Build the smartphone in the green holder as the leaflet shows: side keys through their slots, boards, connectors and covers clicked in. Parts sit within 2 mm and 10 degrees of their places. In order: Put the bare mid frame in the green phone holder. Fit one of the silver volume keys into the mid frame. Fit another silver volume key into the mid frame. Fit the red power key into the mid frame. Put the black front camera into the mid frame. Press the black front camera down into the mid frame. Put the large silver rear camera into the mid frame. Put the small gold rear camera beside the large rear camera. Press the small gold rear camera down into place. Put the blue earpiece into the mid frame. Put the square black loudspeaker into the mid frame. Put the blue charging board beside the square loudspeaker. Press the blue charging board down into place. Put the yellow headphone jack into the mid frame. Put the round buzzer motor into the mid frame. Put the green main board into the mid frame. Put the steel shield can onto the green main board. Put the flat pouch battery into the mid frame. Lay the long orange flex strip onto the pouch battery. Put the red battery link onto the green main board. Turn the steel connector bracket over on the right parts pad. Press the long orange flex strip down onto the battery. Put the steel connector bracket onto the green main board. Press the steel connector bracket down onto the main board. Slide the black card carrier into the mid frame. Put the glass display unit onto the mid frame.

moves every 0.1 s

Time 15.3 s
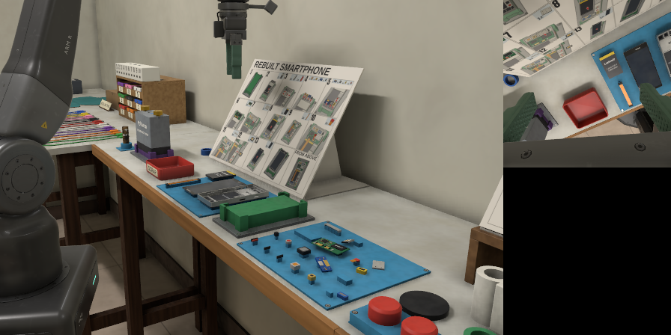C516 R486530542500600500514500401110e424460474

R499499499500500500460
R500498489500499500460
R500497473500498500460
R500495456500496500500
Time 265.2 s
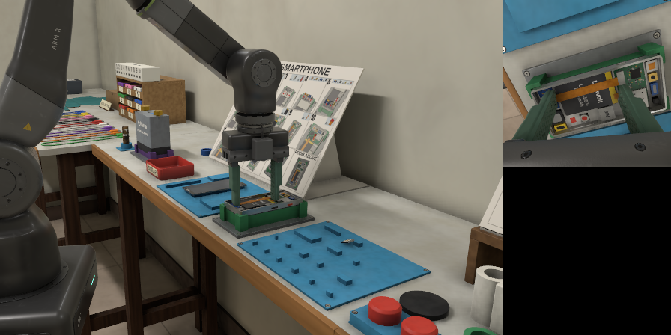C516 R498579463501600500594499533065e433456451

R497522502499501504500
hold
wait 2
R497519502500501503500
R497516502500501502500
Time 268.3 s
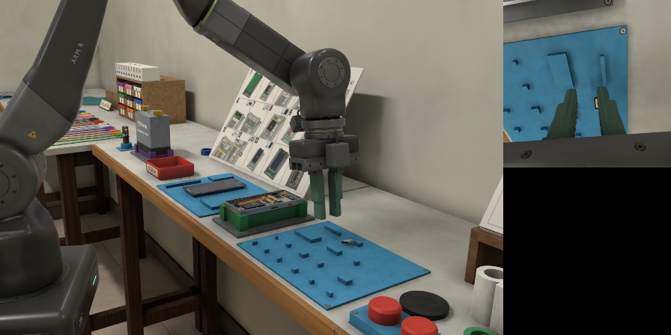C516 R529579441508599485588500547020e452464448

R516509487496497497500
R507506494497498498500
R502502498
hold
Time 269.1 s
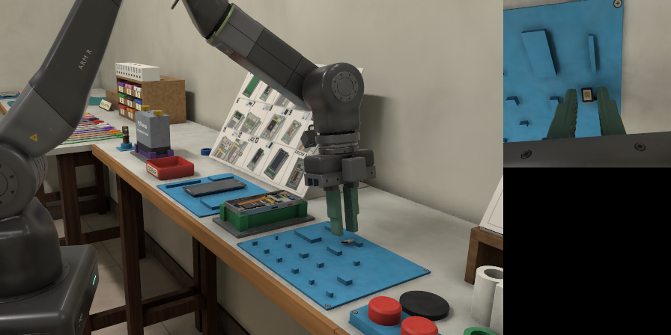C516 R534585437509598484587500550020e458468447

R500507498501500500500
hold
R499501500500500500489
hold
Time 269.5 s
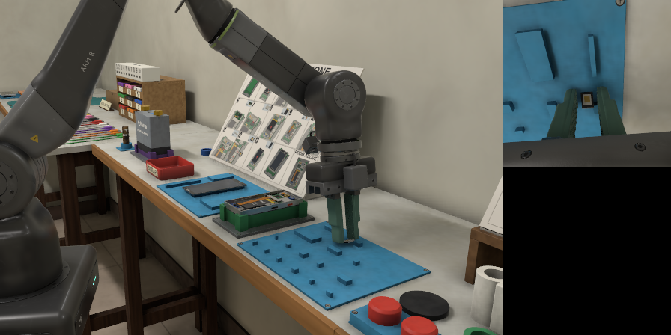C516 R535587436509598484587500550020e459469447

hold
hold
hold
hold
R499498500
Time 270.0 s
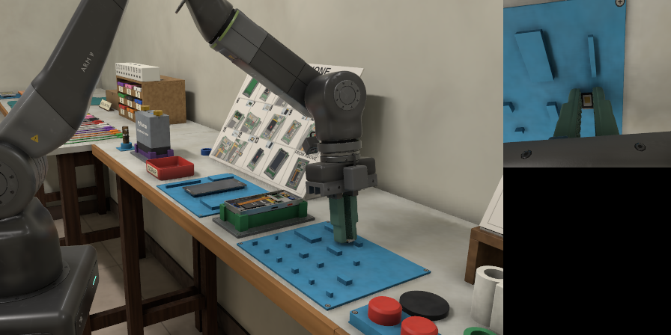C516 R535587436509598484587500550012e459469447

R499491501
R498485502501500501500
R500487503507501507500
R502493504514501514500
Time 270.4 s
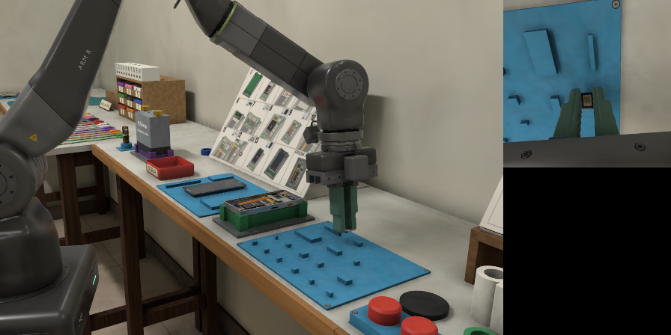C516 R534582437505599488587502549012e458468446

R503500504518500518500
R502504504518499517500
R501508502511499510500
R499510500
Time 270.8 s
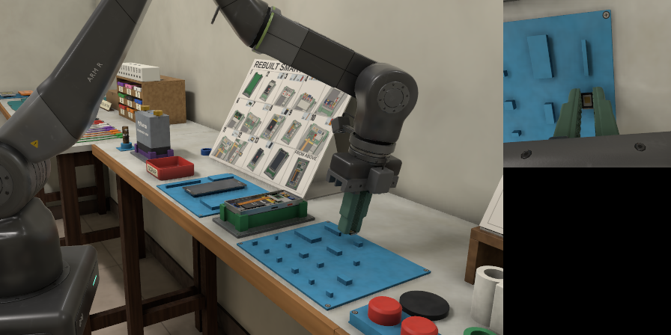C516 R536584438483598511585509551012e469475441

R499507501
R499505500
hold
R499501500500500500505
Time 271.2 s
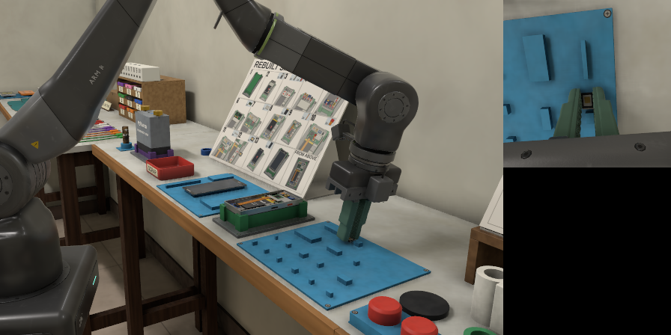C516 R536587439483598511585509551012e470476441

hold
hold
hold
hold
hold
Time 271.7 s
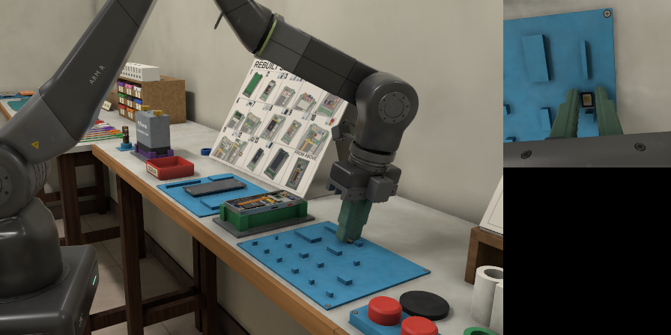C516 R536587439483598511585509551017e470476441

R500493499
R502487498499500499504
R504489492494500490500
R505494489490499483500
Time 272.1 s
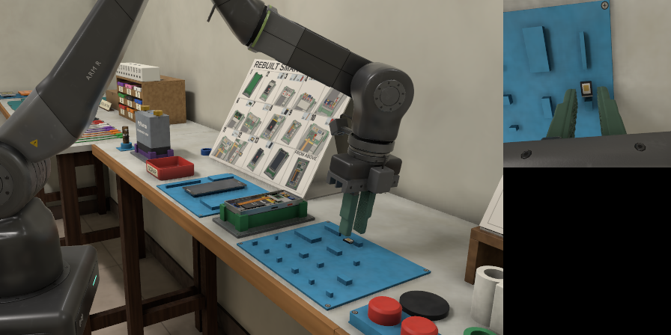C516 R537583436492600505586504551021e467474441

R502496492492499487500
R501498497497500494500
hold
R499499500500500500500
hold
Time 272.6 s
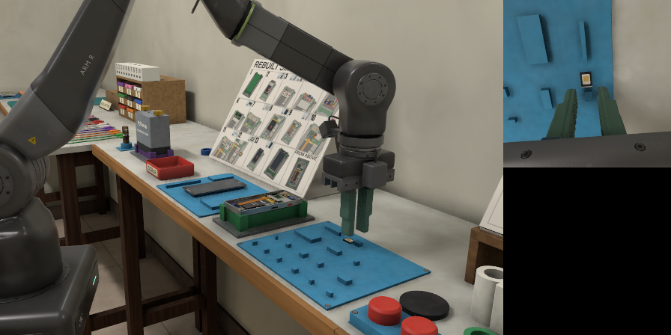C516 R538583435500600500586500551021e462470442

hold
hold
R499507500
R499513500500499500500
R500512500
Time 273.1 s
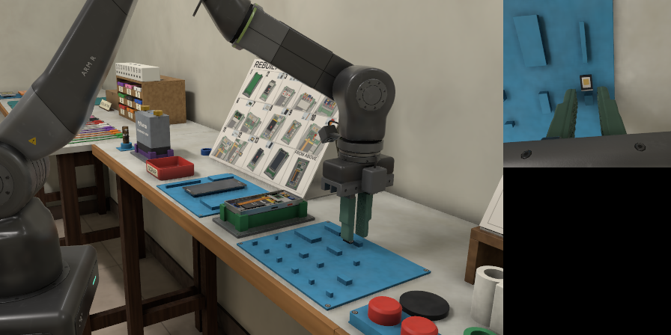C516 R538586435500600500586500552021e464471442

R499507500
R499503500
R499501500
hold
R499500500500500500489
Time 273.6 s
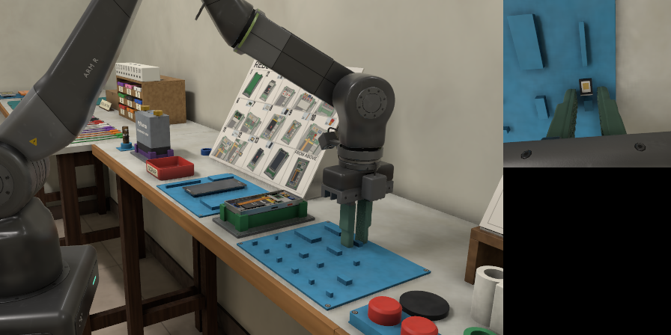C516 R538588435500600500585500552021e465472442

hold
hold
hold
hold
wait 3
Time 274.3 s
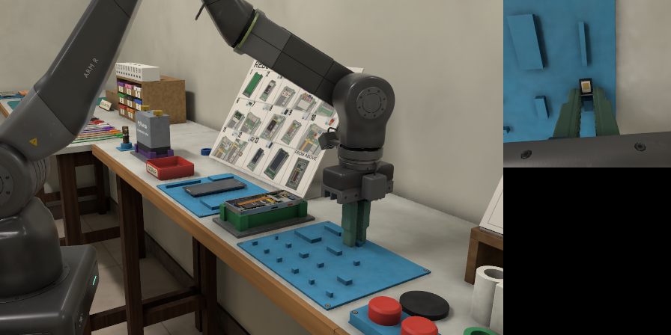C516 R538588435500600500585500552013e465472442

R499496500
R499491500
R499488500
R498488501
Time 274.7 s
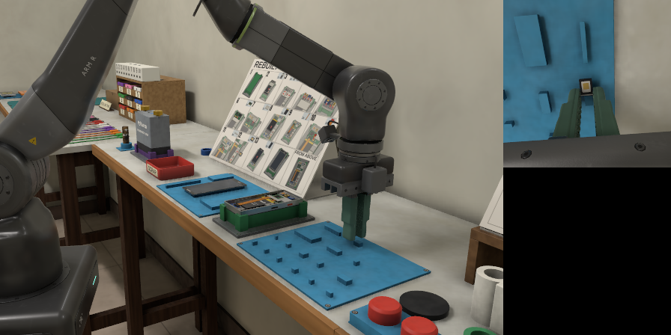C516 R538584435500600500585500552013e463471442

R489486506500499500500
R478484513500497500500
R464485521500496500500
R454488526500495500500
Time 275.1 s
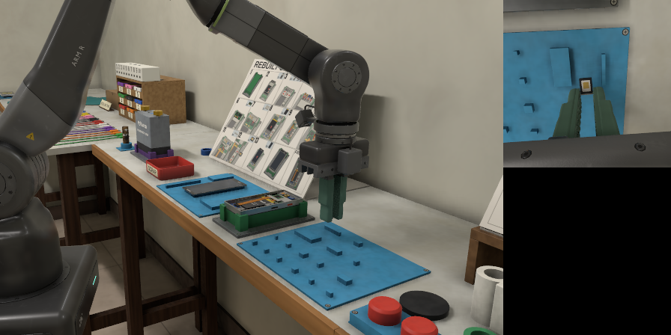C516 R526578442500600500583500556013e454465444

R454493526500495500500
R461498522500495500500
R472503516500495500500
R481506510500496500500
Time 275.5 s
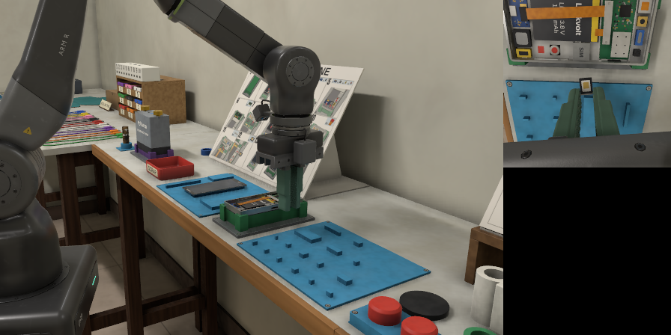C516 R512578450501600500578500562013e442459447

R490504504
R497501501
hold
hold
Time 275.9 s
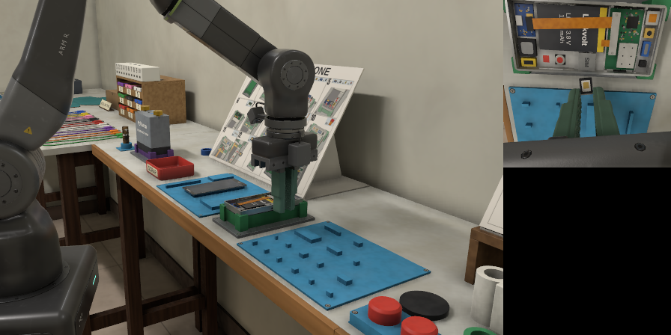C516 R510579451500600500578500563013e441459447

R498501502
R497503503
R497502503
R498500502
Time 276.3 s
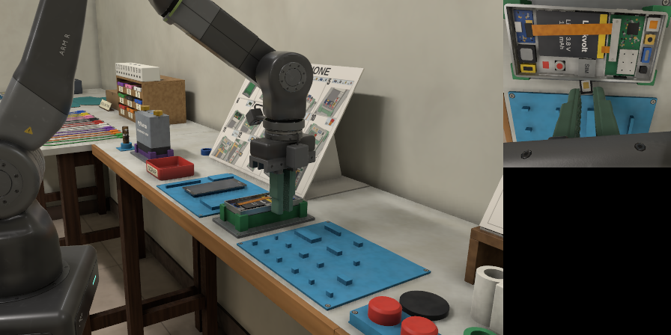C516 R509580452500600500578500563013e441459448

R498500501
hold
R499501501
hold
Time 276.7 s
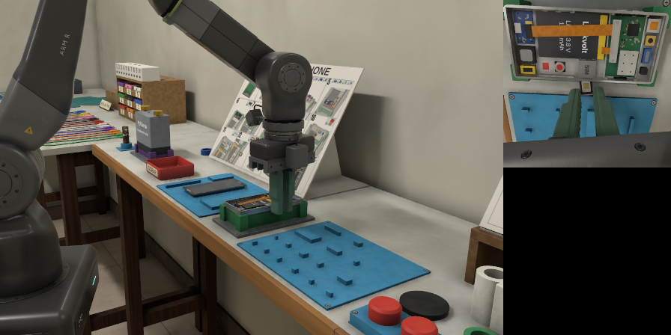C516 R509580452500600500578500563013e441459448

R499500501
R498499502
hold
R499499502
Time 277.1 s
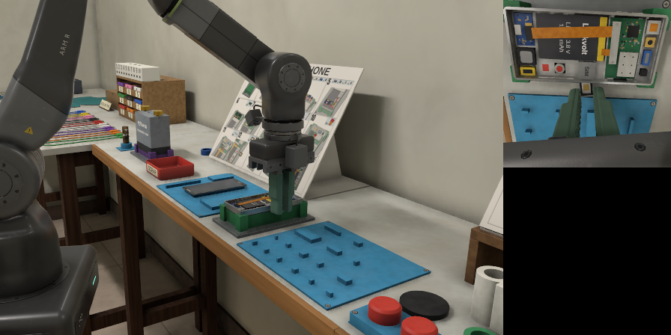C516 R509580453500600500578500563013e441459448

R500499502501501500500
R500499502501504500500
R498499501500508500500
R496499500500511500500
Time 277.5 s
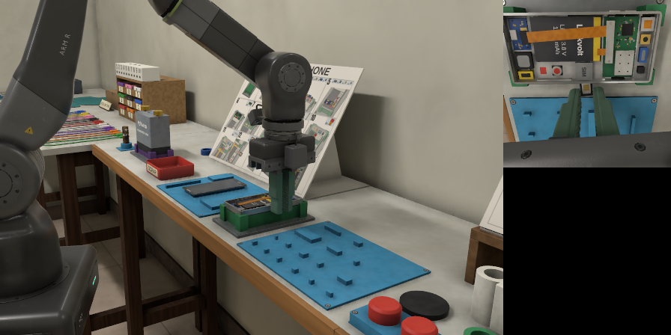C516 R509580453501600500583500556013e441459448

R496499500501509500500
hold
hold
hold
R498499502
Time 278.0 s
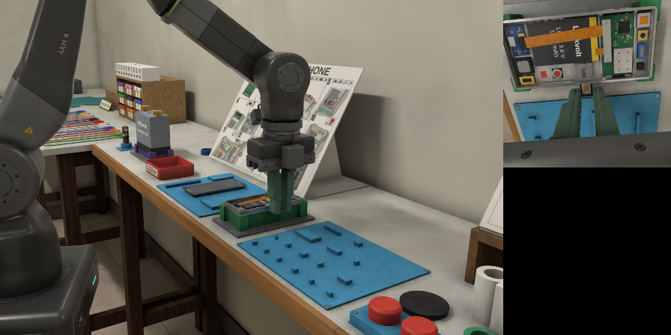C516 R509580453501600500586499551013e441459448

R497499503
R497499503
R497499503
R497500503
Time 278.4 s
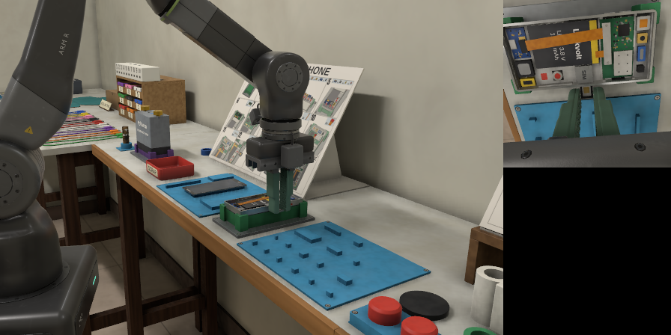C516 R508580453501600500586499551013e440458448

R497500503500500501510
R498500502500500501505
hold
hold
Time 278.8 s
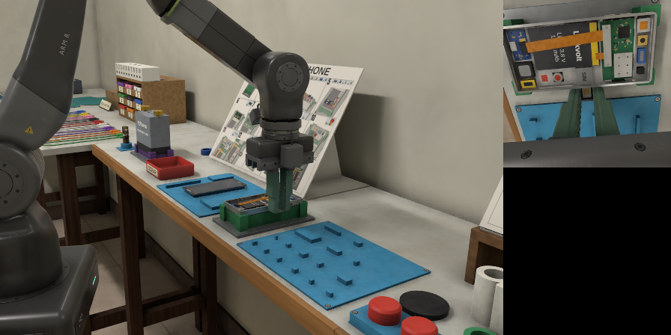C516 R508580454500600500586500551014e440459449

R498499501
hold
hold
R502500495
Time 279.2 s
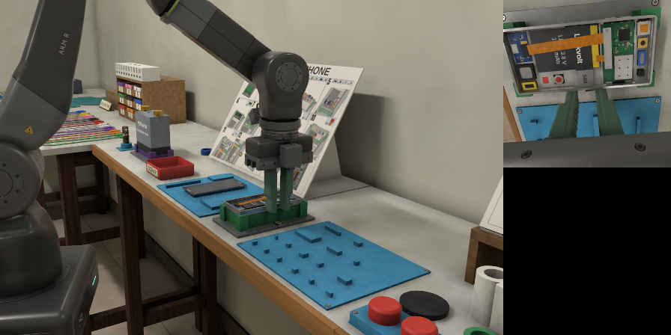C516 R508580454500600500586500551018e440459449

R505500491501500500500
R504500493503500501500
R501499497504500502500
R499499499503500502500
